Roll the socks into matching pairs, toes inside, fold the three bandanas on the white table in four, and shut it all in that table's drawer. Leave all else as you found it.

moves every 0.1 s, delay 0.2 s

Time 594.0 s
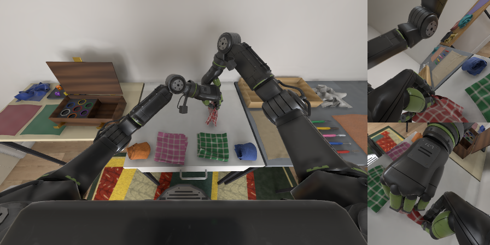C555 R539604369543590494410542496000t515534624i519549625m504548625r487547621l472549609e576568314 L539604347542589515409542505000t514461625i522447626m504450627r487452622l472451609e441597301 E500555

hold
hold
hold
hold
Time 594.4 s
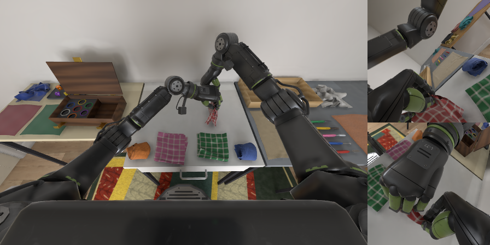C555 R538604369544589494410544496000t515534624i519549625m504548625r487547621l472549609e576568314 L539605347544589515410543506000t514461625i522447626m504450627r487452622l472451609e440598300 E500555

R493504499 L493503499
R487507499 L487506499
R484508499 L483508499
R482508499 L482508500
R481509499501500501500 L481508500
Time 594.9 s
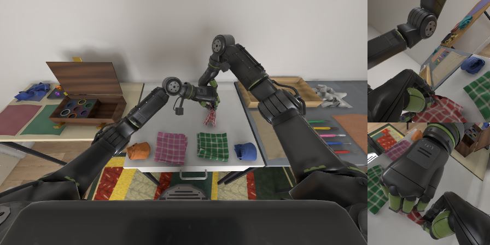C555 R535606369544589494410544496000t515534624i519549625m504548625r487547621l472549609e574568314 L535606348544589515410543506000t514461625i522447626m504450627r487452622l472451609e438598300 E500555

R480510499 L480509499500500501500
R478510499500500502500 L478511499500499502500
R475511499500500503500 L476511500500499502500
R474512500500500503500 L473513500500500503500
